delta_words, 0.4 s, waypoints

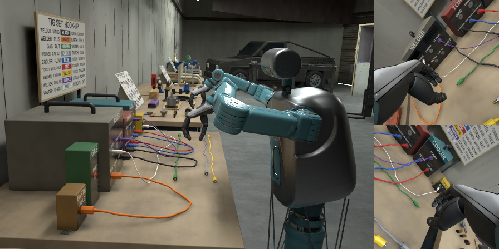R 68 342 2114, -5 98 17, -100 -5 -1, 29, tips 15 25 124, 24 69 126, 6 69 126. L 40 341 1371, -4 99 -13, 100 4 -1, 28, tips 14 -25 125, 24 -68 125, 6 -69 125. Base. Camera 1324, 1 21 98, 100 -3 0

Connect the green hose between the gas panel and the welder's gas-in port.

R left 100 down 118 close 1t500500500i500500500m500500500 L left 75 down 119 away 13 tipaway 0 close 1t500500500i500500500m500501500 B500500500
